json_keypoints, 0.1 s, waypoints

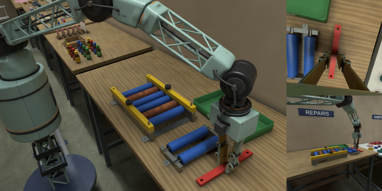R 561 -901 32, -1 1 -100, 0 -100 -1, 25. Base. Camera 71 -1301 715, 37 76 -54, 86 -49 -10
{"arm": {"points": [561.6, -902.5, 152.1, 560.8, -878.4, 32.4, 560.9, -923.1, 31.8]}, "base": [0.0, 0.0, 0.000]}

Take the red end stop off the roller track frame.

{"arm": {"points": [561.8, -899.9, 146.8, 561.8, -889.7, 26.8, 561.8, -910.1, 26.9]}, "base": [0.0, -0.4, 0.000]}
